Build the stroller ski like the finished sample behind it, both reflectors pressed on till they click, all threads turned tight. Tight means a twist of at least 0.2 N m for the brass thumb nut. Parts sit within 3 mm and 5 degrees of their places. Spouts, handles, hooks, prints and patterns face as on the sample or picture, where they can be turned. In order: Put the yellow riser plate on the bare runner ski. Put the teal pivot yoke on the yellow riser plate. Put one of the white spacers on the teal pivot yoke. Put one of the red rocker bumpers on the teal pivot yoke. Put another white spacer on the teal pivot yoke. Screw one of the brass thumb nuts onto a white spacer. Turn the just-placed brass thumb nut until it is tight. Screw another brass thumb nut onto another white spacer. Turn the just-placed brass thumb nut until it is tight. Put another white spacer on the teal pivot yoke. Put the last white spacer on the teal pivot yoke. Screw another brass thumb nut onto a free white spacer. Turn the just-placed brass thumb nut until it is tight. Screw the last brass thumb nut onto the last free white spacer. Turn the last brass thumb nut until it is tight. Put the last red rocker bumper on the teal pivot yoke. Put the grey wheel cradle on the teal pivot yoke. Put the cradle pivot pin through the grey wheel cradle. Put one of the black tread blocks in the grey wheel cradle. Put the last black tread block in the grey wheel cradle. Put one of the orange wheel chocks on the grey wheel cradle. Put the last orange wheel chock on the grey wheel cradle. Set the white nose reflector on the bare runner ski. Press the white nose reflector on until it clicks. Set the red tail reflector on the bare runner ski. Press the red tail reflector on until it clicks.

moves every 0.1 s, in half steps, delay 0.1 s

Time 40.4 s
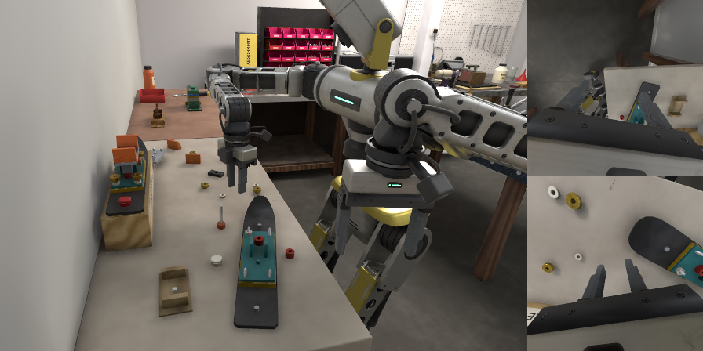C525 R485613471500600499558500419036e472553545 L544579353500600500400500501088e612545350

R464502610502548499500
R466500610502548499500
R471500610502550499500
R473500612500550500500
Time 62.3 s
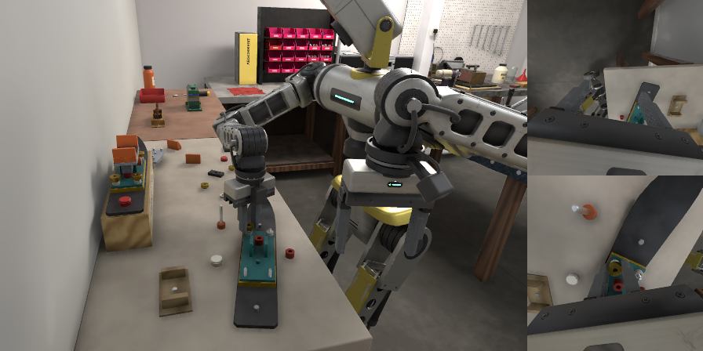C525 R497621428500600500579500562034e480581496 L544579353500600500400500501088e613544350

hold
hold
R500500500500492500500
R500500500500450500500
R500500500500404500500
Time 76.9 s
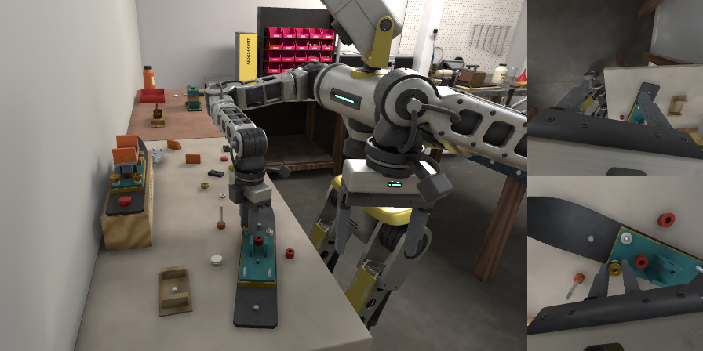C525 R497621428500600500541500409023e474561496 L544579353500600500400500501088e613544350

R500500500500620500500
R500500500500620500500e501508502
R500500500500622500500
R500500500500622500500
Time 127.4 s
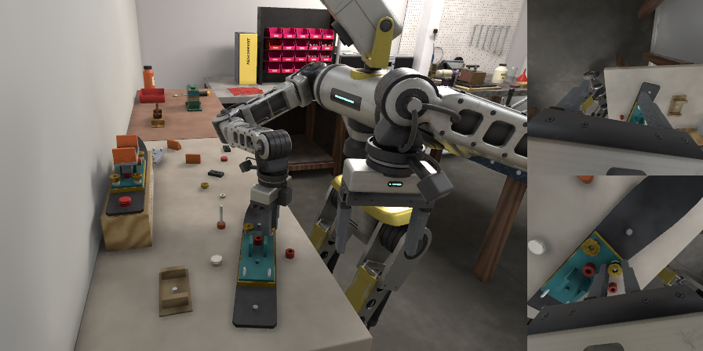C525 R509622428500600500553500585024e480578493 L544579353500600500400500501088e612544350

R500514500499524498500
R500514500500516500500
hold
R500512500502502499500
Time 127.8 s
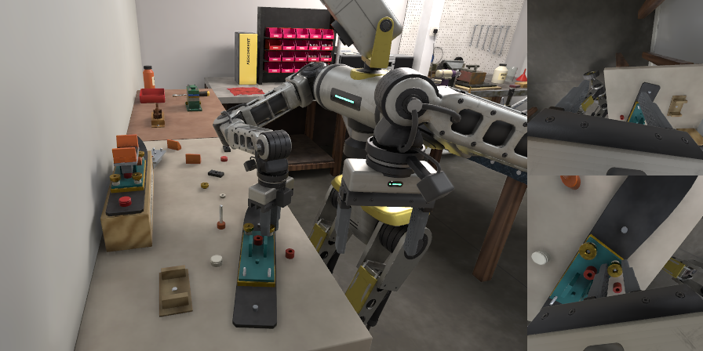C525 R509622428500600499563501578024e481579493 L544579353500600500400500501088e612544350

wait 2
R500508500
R500504500
R500502500
R500502500500500500511
hold
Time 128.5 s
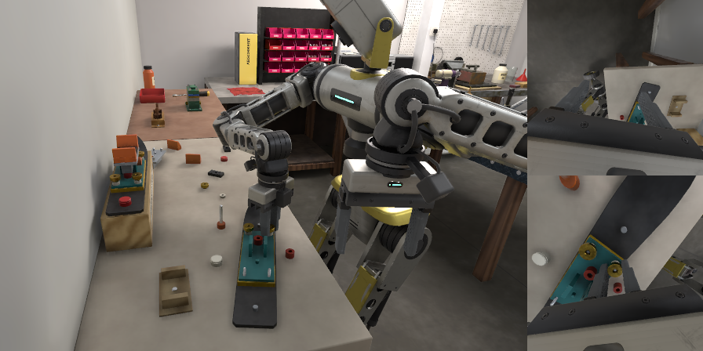C525 R509622428500600500563500577024e481579493 L544579353500600500400500501088e612544350

hold
hold
R500500500500490500500
R500500500500448500500
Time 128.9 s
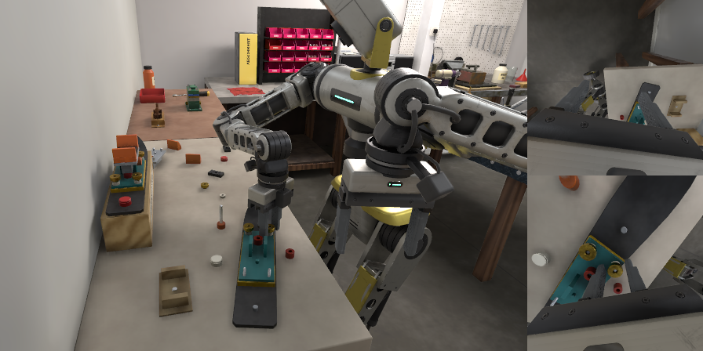C525 R509623428500600500563500578035e481579493 L544579353500600500400500501088e612544350

R500500500500404500500e489474499
R500500500502384499500
R500500500502380499500
R500500500500378500500
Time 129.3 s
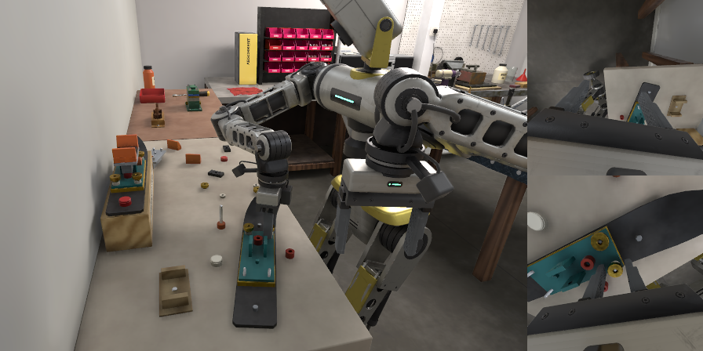C525 R509623428500600501499499600035e479574493 L544579353500600500400500501088e613544350

R498500501500378500500e489470499
R500500500500378500500
R500500500500380500500
R501500502502380499500
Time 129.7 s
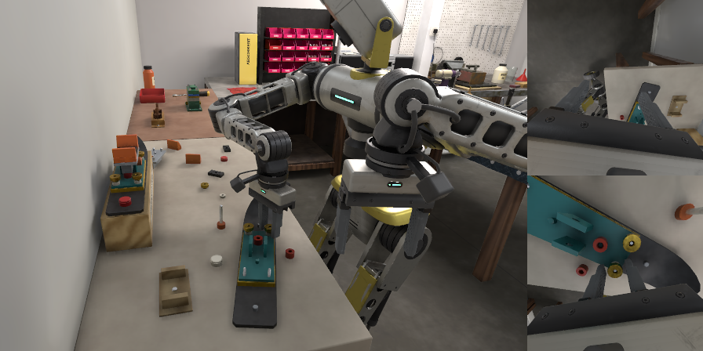C525 R509622428500600500421500561035e477569492 L544579353500600500400500501088e613544350

R498500501500384500500
R500500500500416500500
R500502500500452500466
R499500498500480500500
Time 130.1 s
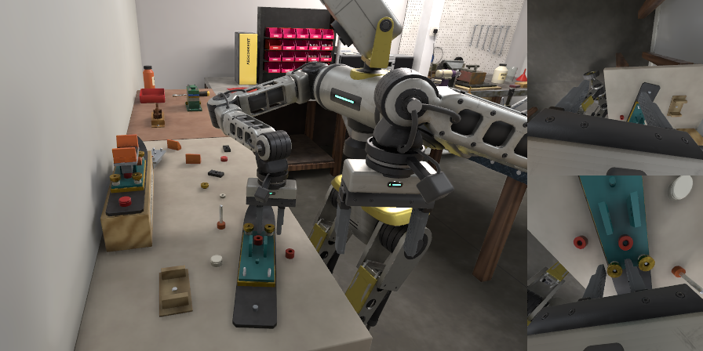C525 R509623428500600500400500495032e477566492 L544579353500600500400500501088e612544350

R499500498500494500500
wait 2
R500504500
R500506500
R500510500
R500514500500504500500
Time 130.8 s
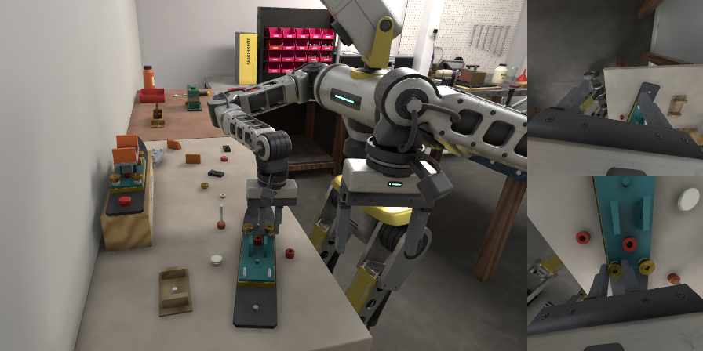C525 R509623428500600500401500490023e477566492 L544579353500600500400500501088e612544350

R500514500500522500500
R500514500500542500500
R500514500502540499500e502508499
R501514502502526499500e502504499
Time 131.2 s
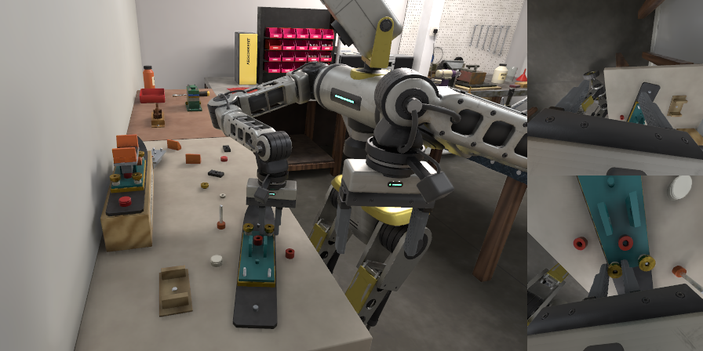C525 R509623428499600500401499511023e477567492 L544579353500600500400500501088e613544350

R501512502500516500500
hold
hold
hold
